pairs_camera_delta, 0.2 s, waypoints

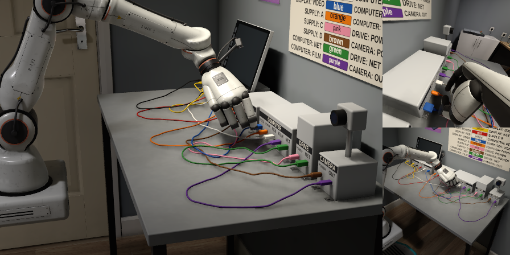R 168 1 1532, 42 84 36, 21 29 -93, 4, tips 24 48 155, 26 85 157, 9 62 105, -14 57 94, -31 56 85. Base. Camera 1327, -1 -95 -31

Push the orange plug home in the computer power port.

position x=+3 y=+4 z=+2 rotation rx=+0.4 ry=+0.0 rz=+0.1 grip=-1 thumb thumb_x=+0 thumb_y=+0 thumb_z=+0 index index_x=+0 index_y=+0 index_z=+0 middle middle_x=+0 middle_y=+0 middle_z=+0 ring ring_x=+0 ring_y=+0 ring_z=+0 little little_x=+1 little_y=+0 little_z=-1 | base forward=+0 left=+0 turn_left=+0.0
